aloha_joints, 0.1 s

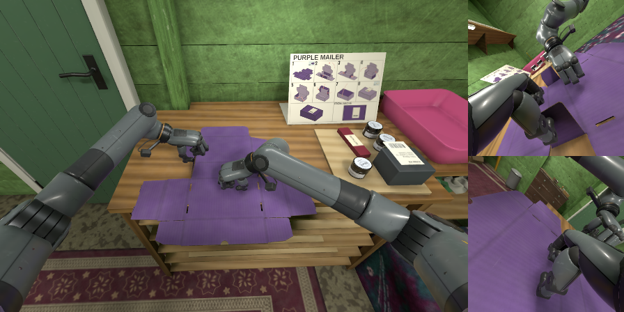R joints 42 37 -52 96 77 -53 -39, 549 17 5, 10 12 -99, 5 99 12, 8, tips 15 18 107, 25 42 64, 6 44 75, -13 40 67. L joints 45 38 -30 71 103 -70 -66, 641 116 62, 4 -34 -94, -11 93 -34, 12, tips 17 -15 108, 25 -42 64, 6 -44 75, -13 -40 67. Torso joints 623. Base. Head 0 45. Camera 127 0 581, 71 0 -70, 0 -100 0
[0.778, 0.660, -0.526, 1.239, 1.798, -1.222, -1.157, 0.12, 0.017, -0.015, 0.108, 0.025, -0.042, 0.064, 0.006, -0.044, 0.075, -0.013, -0.040, 0.067, 0.741, 0.638, -0.915, 1.677, 1.351, -0.933, -0.688, 0.08, 0.015, 0.018, 0.107, 0.025, 0.042, 0.064, 0.006, 0.044, 0.075, -0.013, 0.040, 0.067, 0.623, 0.000, 0.000, 0.000, 0.001, 0.785]

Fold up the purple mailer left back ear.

[0.794, 0.605, -0.551, 1.210, 1.767, -1.188, -1.150, 0.11, 0.017, -0.015, 0.107, 0.024, -0.041, 0.065, 0.006, -0.044, 0.075, -0.013, -0.040, 0.066, 0.720, 0.626, -0.917, 1.643, 1.376, -0.913, -0.736, 0.12, 0.017, 0.015, 0.108, 0.024, 0.041, 0.065, 0.006, 0.044, 0.074, -0.013, 0.040, 0.066, 0.622, 0.000, 0.000, 0.000, 0.001, 0.784]
